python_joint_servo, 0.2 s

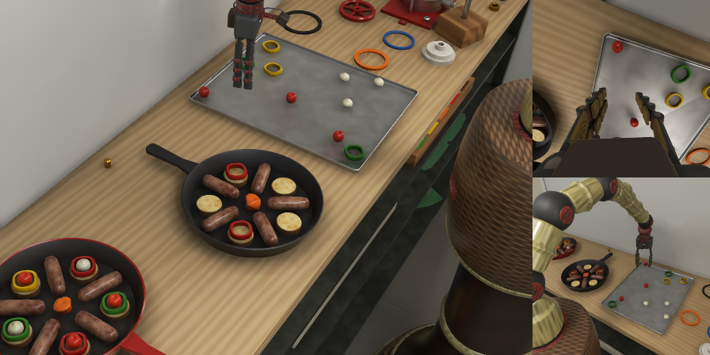R joints 28 48 26 60 1 47 -20, 669 -332 94, -1 2 -100, -14 -99 -1, 59. Torso joints 411. Base. Camera 621 1237 1226, -1 -73 -68, -100 -5 7
arm.servo_j([0.484, 0.832, 0.462, 1.046, 0.013, 0.812, -0.350])
arm.gripper.move(0.059)
torso.move(0.411)
base.move(0.000, 0.000, 0.000)

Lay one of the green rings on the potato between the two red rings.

arm.servo_j([0.547, 0.920, 0.407, 0.948, 0.008, 0.871, -0.418])
